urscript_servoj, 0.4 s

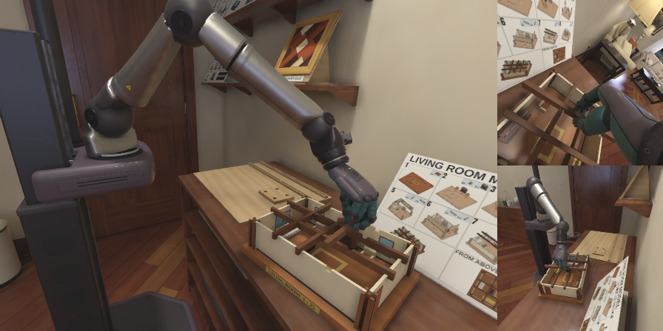R joints 53 53 22 77 110 -38 -95, 526 -453 161, 0 1 -100, 25 -97 -1, 5, tips 15 37 124, 23 57 126, 6 57 125, -10 43 56, -22 42 51. Torso joints 694. Base. Camera 71 -766 460, 46 83 -32, 88 -48 2
servoj([0.9272, 0.9320, 0.3885, 1.3525, 1.9182, -0.6618, -1.6656])
rq_move(241)
set_thumb([0.015, 0.037, 0.124])
set_index([0.023, 0.057, 0.126])
set_middle([0.006, 0.057, 0.125])
set_ring([-0.010, 0.043, 0.056])
set_little([-0.022, 0.042, 0.051])
set_torso([0.694])
set_base([0.000, 0.000, 0.0000])

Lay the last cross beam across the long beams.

servoj([0.9223, 0.9938, 0.3642, 1.2849, 1.9088, -0.6716, -1.6369])
rq_move(255)
set_thumb([0.016, 0.049, 0.120])
set_index([0.022, 0.050, 0.123])
set_middle([0.006, 0.052, 0.123])
set_ring([-0.010, 0.043, 0.055])
set_base([0.000, 0.000, 0.0001])
